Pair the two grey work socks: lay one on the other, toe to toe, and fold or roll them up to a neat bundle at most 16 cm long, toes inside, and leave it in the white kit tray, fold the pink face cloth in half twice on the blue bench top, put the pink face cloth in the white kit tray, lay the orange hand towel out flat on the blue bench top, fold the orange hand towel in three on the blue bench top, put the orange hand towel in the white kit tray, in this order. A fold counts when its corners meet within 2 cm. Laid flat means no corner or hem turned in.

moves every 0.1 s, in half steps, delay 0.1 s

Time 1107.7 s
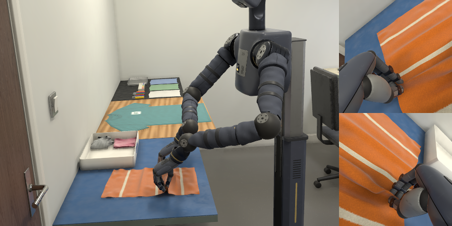C515 R488682680499600500400499505000t516542622i521557624m504557624r487554622l472556609e522616758 L484677629501599512600500495000t515462625i521449626m504451625r487453622l472451609e577607587

R493460500l500499500 L497480498
R488456500500500496500t501509497i500492498m500498499r500499500 L491470499501502498500
R483452502 L483460502500502496500
R471446502500500496500t501510497m500497499e475470504 L473454503499500495500
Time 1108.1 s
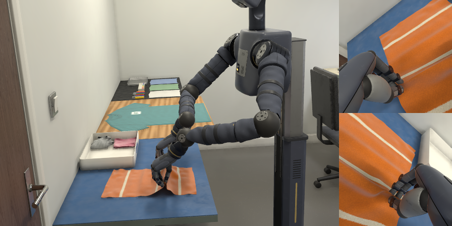C515 R486672680502600500400502506000t516542622i521556625m504556624r487553622l472555609e519612759 L482670629503599512600498494000t515462625i521449626m504451625r487453622l472451609e575605586

R461446503500500493500i499492497r500499500l500499500 L463448504500500493500
R452448502499500490500t500511496 L455448502500500493500
R447454504499500490500i499491497r500499500l500499500 L448454502501500491500
R442460503501500491500m501497499 L442460503501500491500
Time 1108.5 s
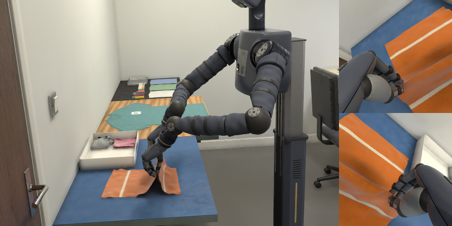C515 R476661681509600500401509506000t516542623i521557625m504555624r487552622l472554609e513605759 L473660629508599512600492494000t515462625i521449626m504451625r487453622l472451609e566602588

R442466503501500491500r500499500 L441464505498500492500
R445472503500500493500l500499500 L445470503498500492500
R454476503499500495500i500490497 L452476502500500493500
R473484503e489482496 L473486503
